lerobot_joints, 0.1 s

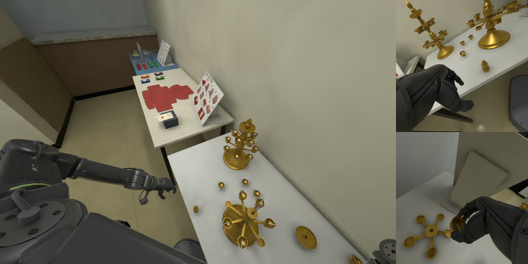R joints 54 81 -106 87 108 -70 -133, 208 -480 846, -15 -20 -97, -68 73 -4, 30, tips 13 16 105, 20 58 106, 5 58 105, -8 35 47, -18 35 43. L joints 55 72 -116 112 26 -6 43, 305 235 828, -15 -16 -98, -74 68 0, 25, tips 13 -13 105, 13 -66 105, 5 -37 62, -9 -34 55, -18 -33 49. Torso joints 840. Base. Camera 129 25 1512, 66 22 -72, 32 -95 0
{"right_j1.pos": 53.6, "right_j2.pos": 81.1, "right_j3.pos": -105.5, "right_j4.pos": 87.4, "right_j5.pos": 107.7, "right_j6.pos": -70.5, "right_j7.pos": -132.5, "right_grip.pos": 37, "right_thumb_x.pos": 12.9, "right_thumb_y.pos": 15.6, "right_thumb_z.pos": 104.6, "right_index_x.pos": 19.8, "right_index_y.pos": 58.4, "right_index_z.pos": 105.6, "right_middle_x.pos": 5.0, "right_middle_y.pos": 57.7, "right_middle_z.pos": 105.3, "right_ring_x.pos": -8.0, "right_ring_y.pos": 34.9, "right_ring_z.pos": 47.4, "right_little_x.pos": -18.2, "right_little_y.pos": 34.7, "right_little_z.pos": 43.0, "left_j1.pos": 55.3, "left_j2.pos": 72.2, "left_j3.pos": -115.9, "left_j4.pos": 112.1, "left_j5.pos": 26.4, "left_j6.pos": -5.7, "left_j7.pos": 42.6, "left_grip.pos": 31, "left_thumb_x.pos": 13.1, "left_thumb_y.pos": -13.1, "left_thumb_z.pos": 104.6, "left_index_x.pos": 12.9, "left_index_y.pos": -65.6, "left_index_z.pos": 105.1, "left_middle_x.pos": 5.3, "left_middle_y.pos": -36.5, "left_middle_z.pos": 62.3, "left_ring_x.pos": -8.5, "left_ring_y.pos": -33.7, "left_ring_z.pos": 55.2, "left_little_x.pos": -18.2, "left_little_y.pos": -33.4, "left_little_z.pos": 49.3, "t1.pos": 840.0, "forward.pos": 0.0, "left.pos": 0.0, "turn_left.pos": 0.0}

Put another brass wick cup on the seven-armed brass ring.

{"right_j1.pos": 56.0, "right_j2.pos": 80.3, "right_j3.pos": -101.9, "right_j4.pos": 87.7, "right_j5.pos": 114.3, "right_j6.pos": -71.2, "right_j7.pos": -121.8, "right_grip.pos": 19, "right_thumb_x.pos": 13.0, "right_thumb_y.pos": 28.5, "right_thumb_z.pos": 102.6, "right_index_x.pos": 19.0, "right_index_y.pos": 52.6, "right_index_z.pos": 104.4, "right_middle_x.pos": 5.0, "right_middle_y.pos": 50.9, "right_middle_z.pos": 103.2, "right_ring_x.pos": -8.8, "right_ring_y.pos": 35.7, "right_ring_z.pos": 46.6, "right_little_x.pos": -18.1, "right_little_y.pos": 35.5, "right_little_z.pos": 43.1, "left_j1.pos": 55.2, "left_j2.pos": 72.2, "left_j3.pos": -115.9, "left_j4.pos": 112.1, "left_j5.pos": 26.4, "left_j6.pos": -5.7, "left_j7.pos": 42.6, "left_grip.pos": 32, "left_thumb_x.pos": 13.2, "left_thumb_y.pos": -13.0, "left_thumb_z.pos": 104.3, "left_index_x.pos": 12.9, "left_index_y.pos": -65.6, "left_index_z.pos": 105.1, "left_middle_x.pos": 5.4, "left_middle_y.pos": -36.6, "left_middle_z.pos": 62.4, "left_ring_x.pos": -8.6, "left_ring_y.pos": -33.8, "left_ring_z.pos": 54.9, "left_little_x.pos": -17.6, "left_little_y.pos": -33.4, "left_little_z.pos": 48.7, "t1.pos": 840.0, "forward.pos": 0.0, "left.pos": 0.0, "turn_left.pos": 0.0}
